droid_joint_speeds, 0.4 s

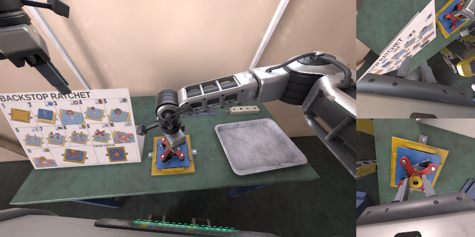R joints 87 6 -105 102 -96 76 -26, 331 44 86, 0 0 -100, 83 55 0, 33. L joints 138 69 -114 117 114 -102 -1, 345 304 332, 0 0 -100, -73 -68 0, 30. Torso joints 473. Base. Head 4 50. Camera 117 5 501, 64 4 -77, 7 -100 0

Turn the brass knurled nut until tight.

[-0.08, 0.01, 0.07, -0.01, -0.05, 0.09, 1.92, 0.79, 0.00, 0.00, 0.00, 0.00, 0.00, 0.00, 0.00, 0.73, 0.000, 0.000, 0.000, 0.000, 0.00, 0.00]
